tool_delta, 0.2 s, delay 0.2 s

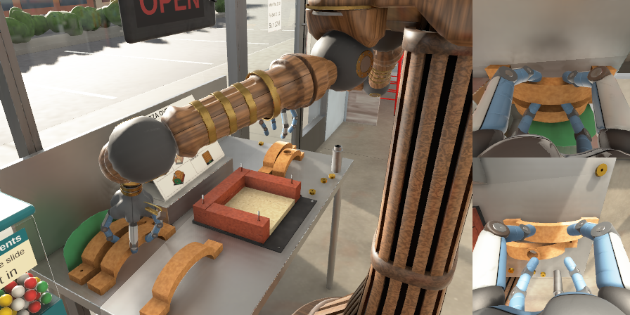R 170 629 1577, 0 100 0, 97 0 25, 91, tips 0 -55 178, 56 0 179, 0 55 179, -55 0 178. L -342 706 920, -14 99 8, 25 12 -96, 74, tips 0 44 178, 42 3 177, -2 -50 178, -50 -4 178. Base. Camera 787, -2 43 90, 100 4 0

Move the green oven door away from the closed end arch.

R500501499500500500499t500500500i500501500m501500500r500499500 L512513498500501500501t500501500i501500500m500499500r499501500 B500500500
